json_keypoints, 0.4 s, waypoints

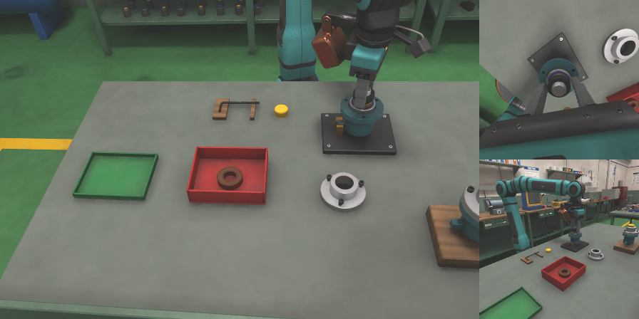R 476 150 118, -1 0 -100, 96 -29 -1, 49. Camera 1178 55 662, -67 -16 -73, -16 98 -7
{"arm": {"points": [476.4, 149.8, 238.0, 442.6, 159.8, 118.2, 508.6, 139.7, 117.8]}}

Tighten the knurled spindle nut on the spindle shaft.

{"arm": {"points": [475.6, 150.2, 238.0, 450.4, 126.7, 118.0, 500.8, 173.8, 118.0]}}
